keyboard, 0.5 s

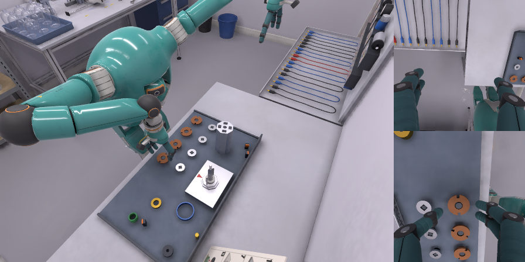R -147 675 479, 2 100 0, -84 1 55, 60, tips 0 -39 145, 12 38 146, -12 38 146. L 287 427 905, 0 100 0, -55 0 -83, 126, tips 0 75 145, 12 -74 147, -12 -74 147. Base. Camera 728, -2 76 65, 100 2 0

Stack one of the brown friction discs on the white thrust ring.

R> d3 f24 s2
